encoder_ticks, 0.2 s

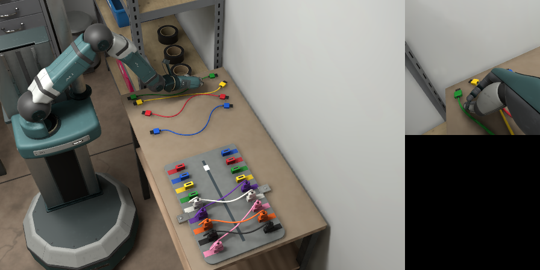R joints -97 49 105 -38 68, -56 673 41, -63 55 -55, 66 75 0, 0, tips 15 38 124, 16 55 125, 6 44 74. Torso joints 563. Base. Camera 1350 121 1434, -60 25 -76, 38 92 0
948,2601,3240,1620,2826,0,15,38,124,16,55,125,6,44,74,563,0,0,2048

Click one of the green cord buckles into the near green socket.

935,2592,3259,1610,2827,0,14,38,125,16,55,126,6,44,74,563,0,0,2048
